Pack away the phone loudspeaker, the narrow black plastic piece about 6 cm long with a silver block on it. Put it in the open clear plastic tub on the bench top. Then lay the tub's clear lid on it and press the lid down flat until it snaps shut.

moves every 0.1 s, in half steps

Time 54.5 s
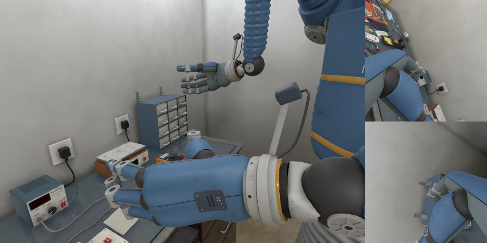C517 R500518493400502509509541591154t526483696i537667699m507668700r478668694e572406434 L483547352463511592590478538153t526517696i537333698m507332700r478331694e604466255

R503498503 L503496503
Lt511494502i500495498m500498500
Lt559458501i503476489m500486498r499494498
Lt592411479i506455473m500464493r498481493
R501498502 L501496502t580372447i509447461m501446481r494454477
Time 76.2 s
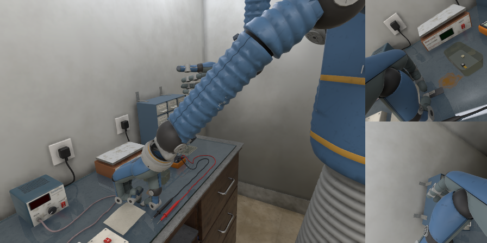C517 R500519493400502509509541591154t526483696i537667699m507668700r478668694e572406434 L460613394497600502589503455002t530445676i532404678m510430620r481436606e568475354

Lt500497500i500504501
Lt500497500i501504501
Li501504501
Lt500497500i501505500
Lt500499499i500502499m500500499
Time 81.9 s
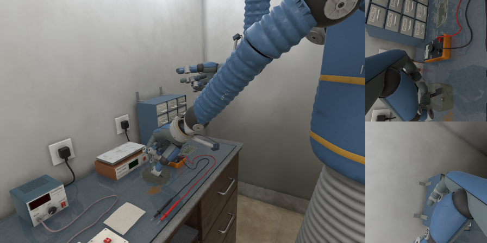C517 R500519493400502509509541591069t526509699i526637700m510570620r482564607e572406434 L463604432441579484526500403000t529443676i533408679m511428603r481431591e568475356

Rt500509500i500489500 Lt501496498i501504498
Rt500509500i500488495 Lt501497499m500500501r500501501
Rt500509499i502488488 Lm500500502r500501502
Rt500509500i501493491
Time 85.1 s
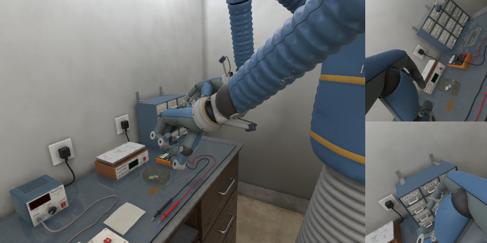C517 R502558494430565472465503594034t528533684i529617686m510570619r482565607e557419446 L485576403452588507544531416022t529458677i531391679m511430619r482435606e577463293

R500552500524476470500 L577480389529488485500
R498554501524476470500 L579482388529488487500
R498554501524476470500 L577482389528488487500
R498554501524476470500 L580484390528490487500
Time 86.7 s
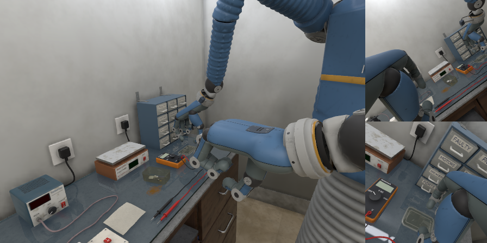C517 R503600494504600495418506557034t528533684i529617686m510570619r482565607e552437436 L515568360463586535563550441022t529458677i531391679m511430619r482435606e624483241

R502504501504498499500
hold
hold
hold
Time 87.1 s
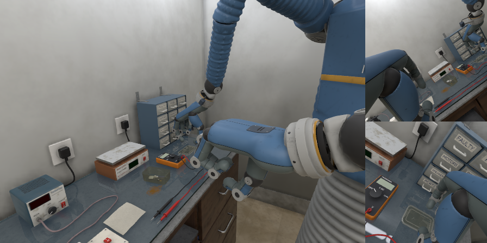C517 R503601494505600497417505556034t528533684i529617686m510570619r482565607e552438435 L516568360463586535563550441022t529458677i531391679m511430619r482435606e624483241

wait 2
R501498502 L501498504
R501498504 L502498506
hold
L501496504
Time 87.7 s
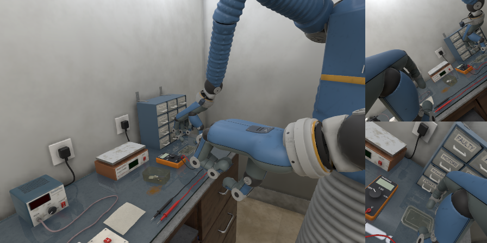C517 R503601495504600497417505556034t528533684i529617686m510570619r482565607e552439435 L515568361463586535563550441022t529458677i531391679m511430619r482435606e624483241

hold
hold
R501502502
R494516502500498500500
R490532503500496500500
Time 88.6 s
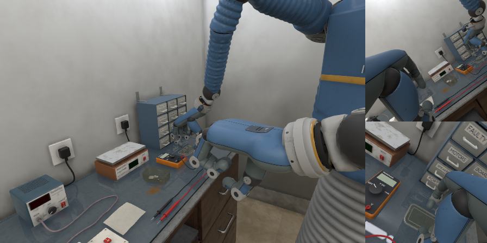C517 R501608495505600497416506554034t528533684i529617686m510570619r482565607e549446436 L515568361463586535563550441022t529458677i531391679m511430619r482435606e624483241

R501526502
R502524501
R504518499i500501501
hold
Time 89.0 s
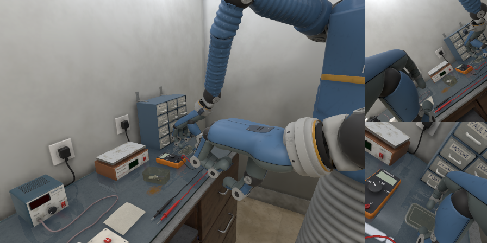C517 R500611496503600497416504555033t529533684i529614684m510570619r482565607e549450434 L516568361463586535563550441022t529458677i531391679m511430619r482435606e624483241

R506516498i499503503
hold
hold
R506518498t501505492i501497494
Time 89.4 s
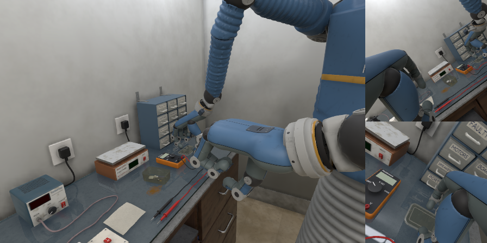C517 R500611496502600498416503555033t528533684i529614684m510570619r482565607e549451434 L516568361463586535563550441022t529458677i531391679m511430619r482435606e623483241

Rt501506492
hold
Rt499502502i500498502r500500499
Ri500497502m500500496r500500496
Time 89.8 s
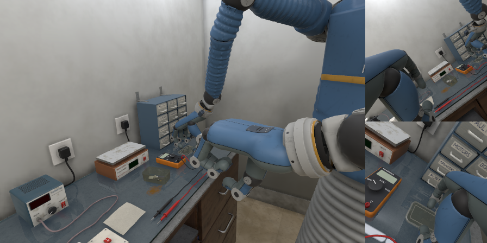C517 R500612496503600498416504555032t529534680i530614679m510570619r482565606e549452434 L515568361463586535563550441022t529458677i531391679m511430619r482435606e623483241

R503508497m500499495r500500495
Rm500499495r500500495
Rm500500495r500501496
hold
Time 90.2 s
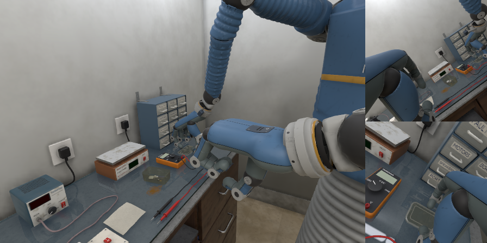C517 R500612496503600498417504555031t529535681i530614680m510570612r482565600e549451434 L515568361463586535563550441022t529458677i531391679m511430619r482435606e623483241

Rm500501497r500501497
R506508498
R506506498
R506504498
R504502499
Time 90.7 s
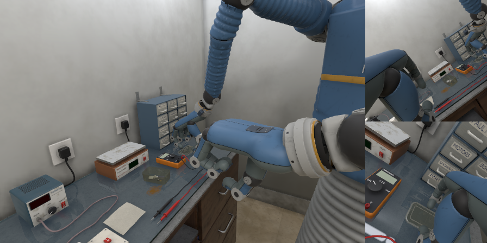C517 R500612496504600498417504555032t529535681i530614680m510571611r482566598e549451434 L515568361463586535563550441022t529458677i531391679m511430619r482435606e623483241

R504494499
R504488499i500498501
R504478499t501504497i501497499
R502468501
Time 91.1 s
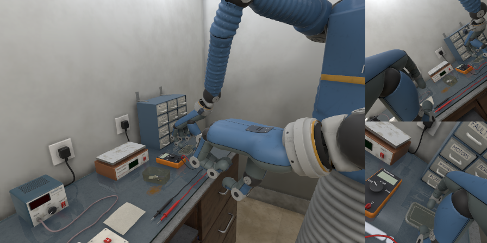C517 R501610495504600497416505554031t529535681i530614681m510571611r482566598e549449435 L515568361463586535563550441022t529458677i531391679m511430619r482435606e624483241

R501454498500498500500
R498442494500494500500
R492440481498480501500
R486444473498468499500
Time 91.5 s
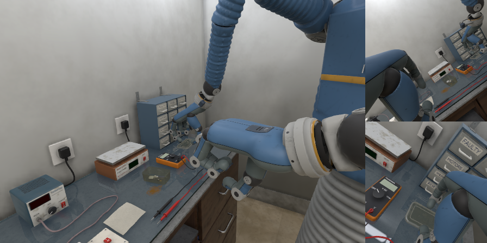C517 R500601493504600498413504549031t529535680i530615681m510571611r482566598e551440435 L515568361463586535563550441022t529458677i531391679m511430619r482435606e624483241

R481452464498460499500
R475454458498456499500e502452541
R473460452498454499500e500460542
R470468450498454499500e497468545
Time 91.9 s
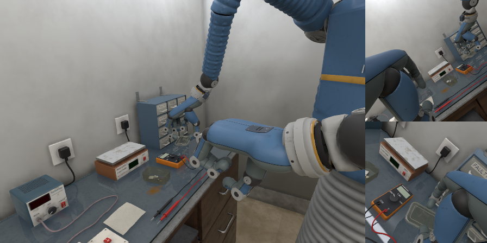C517 R495593486505600499403505524031t529535680i530615681m510571611r482566598e553431440 L515568361464586535563550441022t529458677i531391679m511430619r482435606e624483241

R471478446496454499500e492478548
R468486443496454499500e488488550
R467492439496454501500e486494550
R464496438496454501500e483500549
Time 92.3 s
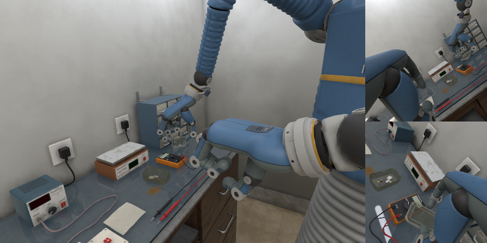C517 R489592475506600500400506495031t529535680i530615681m510571611r482566598e552427447 L515568361463586535563550441022t529458677i531391679m511430619r482435606e624483241

R467496439496454501500e483504549
R467496439496454501500
R467496439496454501500
R467496439496454501500
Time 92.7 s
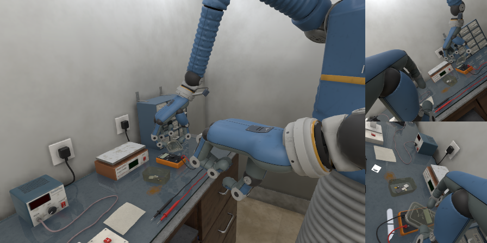C517 R483592464507600501406507467031t529535680i530615681m510571611r482566598e550427454 L515568361463586535563550441022t529458677i531391679m511430619r482435606e624483241

R467496439496454501500
R467498439496454501500e479528542
R467498439494454502500e479536527
R466496437494454502500e479542515
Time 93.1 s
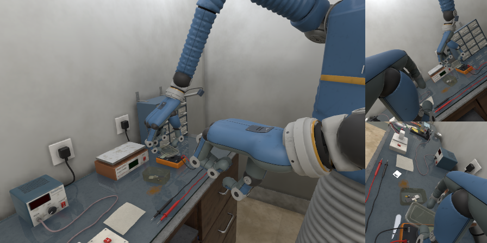C517 R477592454507600502419507441031t529535680i530615681m510571611r482566598e548429460 L515568361463586535563550441022t529458677i531391679m511430619r482435606e624483241

R464494438494454502500
R466496437497456503500
R467498439497456503500
R469500438497456503500
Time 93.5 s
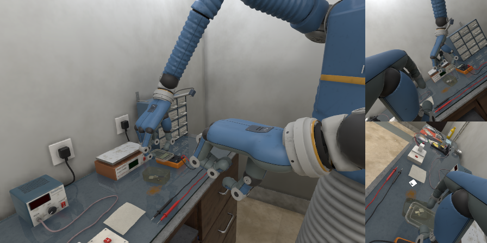C517 R470591442506600502439505421031t529535680i530615681m510571611r482566598e545436459 L515568361463586535563550441022t529458677i531391679m511430619r482435606e624483241

R470500442496458501500
R474502449496462501500
R478500461499470502500
R485500471499478502500
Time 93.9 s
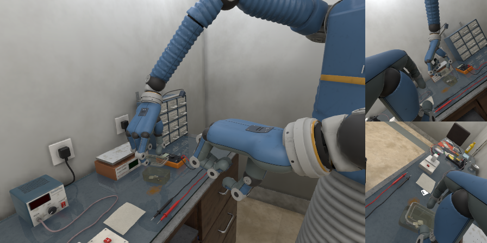C517 R465592434506600503460505409031t529535680i530615681m510571611r482566598e543445455 L515568361463586535563550441022t529458677i531391679m511430619r482435606e624483241

R493498483
hold
hold
hold
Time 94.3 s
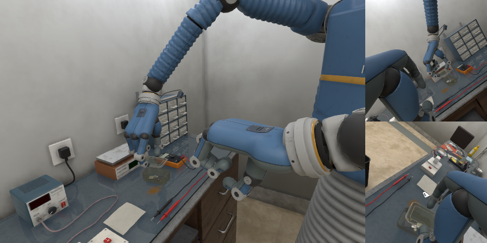C517 R464592432506600503462505407031t529535680i530615681m510571611r482566598e543447454 L515568361463586535563550441022t529458677i531391679m511430619r482435606e624483241

hold
R502496501498500501500
R504504501
R510520499498502501500
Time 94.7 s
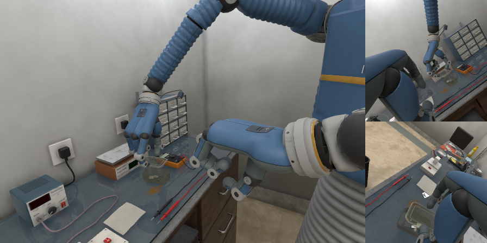C517 R464593432505600502462504407031t529535680i530615681m510571611r482566598e543447454 L515568361463586535563550441022t529458677i531391679m511430619r482435606e624483241

R516532499
R516536499498502501500
R513528500
R508522500
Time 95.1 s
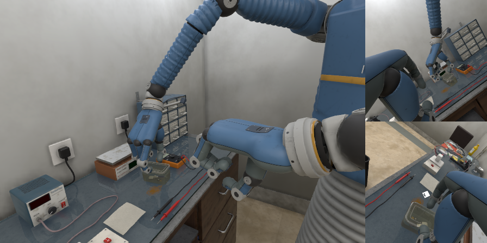C517 R467599431505600501461503408031t529535680i530615681m510571611r482566598e542451455 L515568361463586535563550441022t529458677i531391679m511430619r482435606e624483241

R504518501
R502516501
R502512501
hold
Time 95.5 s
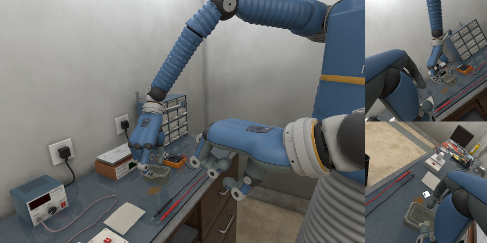C517 R467602431505600501461503408031t529535680i530615681m510571611r482566598e541453455 L515568361463586535563550441022t529458677i531391679m511430619r482435606e624483241

hold
hold
hold
hold
hold
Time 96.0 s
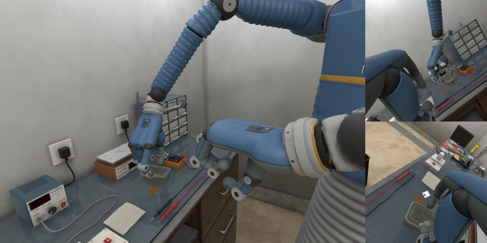C517 R467602431505600501461503408031t529535680i530615681m510571611r482566598e541454455 L515568361463586535563550441022t529458677i531391679m511430619r482435606e624483241

hold
hold
Rt501502500i500498499
Rt500501500i500499500
Rt499500500i500501502
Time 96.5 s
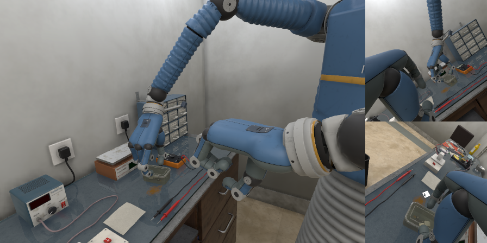C517 R467602431505600501461503408032t530535680i530614681m510571611r482566598e541454455 L515568361463586535563550441022t529458677i531391679m511430619r482435606e624483241

Rt499499503i499503505
Rt499499502
Ri499501503m500500504r500499504
Ri500499500m500500506r500499506
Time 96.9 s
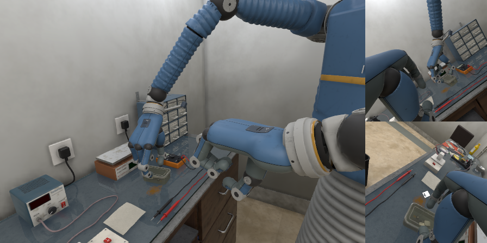C517 R467602431505600501461503408034t529534682i529618686m510570611r482566599e541454455 L515568361463586535563550441022t529458677i531391679m511430619r482435606e624483241

R503490503i500499500m500500507r500499507
R503484503t500499501m500500505
R501480502r500500503
R501478502t500500501
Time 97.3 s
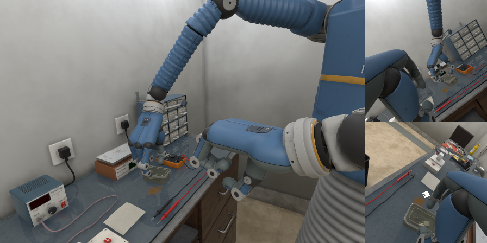C517 R467601431505600501461503408034t528534683i529617686m510570619r482565606e542452455 L515568361463586535563550441022t529458677i531391679m511430619r482435606e624483241

R501470502m500500501
R502460501
R502450501e504482499
R505452503
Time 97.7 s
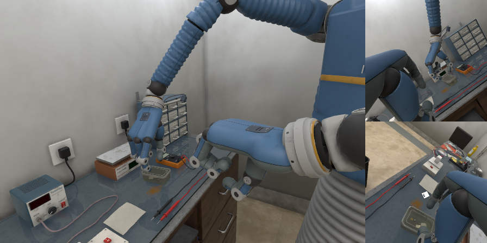C517 R467595431505600501461503408034t529534683i529617686m510570620r482565606e543447454 L515568361464586535563550441022t529458677i531391679m511430619r482435606e624483241

R501466504
hold
hold
hold
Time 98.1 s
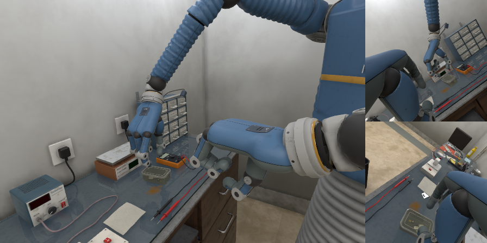C517 R467591431505600501461503408034t529534683i529617686m510570620r482565606e543444454 L515568361463586535563550441022t529458677i531391679m511430619r482435606e624483241

Rt512505502i499509503m500500504
Rt552529499i501533507m499505533r500498516
Rt578559482i505581491m496561577r496523563
Rt571586458i513590474m496646557r491597582
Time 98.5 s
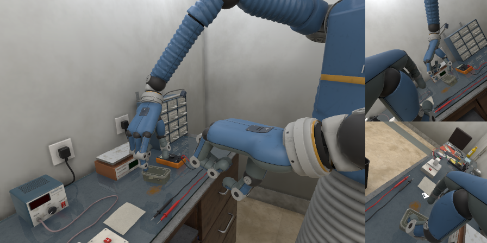C517 R467591431505600501461503408032t580560683i529656692m509579661r481563631e543444455 L515568361463586535563550441022t529458677i531391679m511430619r482435606e624483241

Rt527594442i513570465m499658510r489652540
Rt482577450i513532476m502604471r492640483
Rt486539469i507513487r497574463
Rt489511493i501495506m500501498r499522481
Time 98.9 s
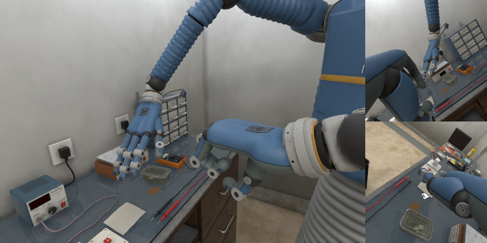C517 R467591431505600501461503408045t601660620i546726657m508736672r470726662e543444455 L515568361463586535563550441022t529458677i531391679m511430619r482435606e624483241

Rt498484512i488454536m499458523r501482514
Rt484462523i485402549m499376517r505405533
Rt467442518i489370531m502352465r510349491
Rt448432499i497398507m504390425r510367437
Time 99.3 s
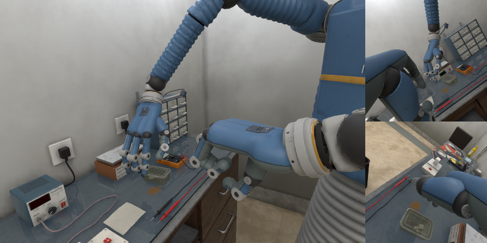C517 R467591431505600502461504408000t584625641i530633705m507613687r474630689e544444454 L515568361463586535563550441022t529458677i531391679m511430619r482435606e624483241

Rt454446490m503457440r508434425
Rt471468489i502483496m501492478
Rt487493493i501496499m501498491r501498487
Rt497500496r500500491
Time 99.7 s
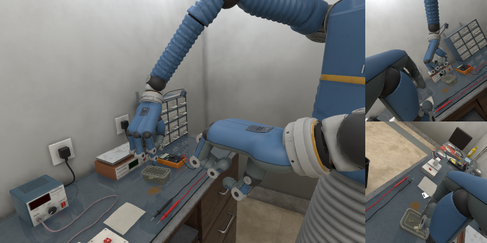C517 R467591431505600502461503408000t540571632i531580700m510571626r482564614e544444454 L515568361463586535563550441022t529458677i531391679m511430619r482435606e624483241

R502498501497504503500t498500497r500501493
R505500503495510510500
R508504506491516517500
R511506507488520522500t499501499
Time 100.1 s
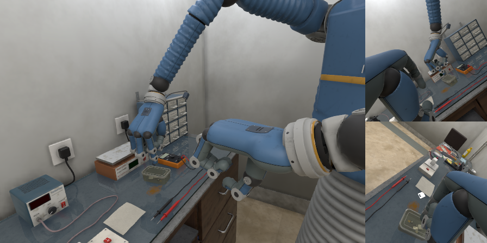C517 R467592431500600499457499410000t538570629i532577699m511570620r482565607e544442457 L515568361464586535563550441022t529458677i531391679m511430619r482435606e624483241

R513508509485524526500t499501499
R512508507483526528500
R515510508483526528500
R514512506483526528500
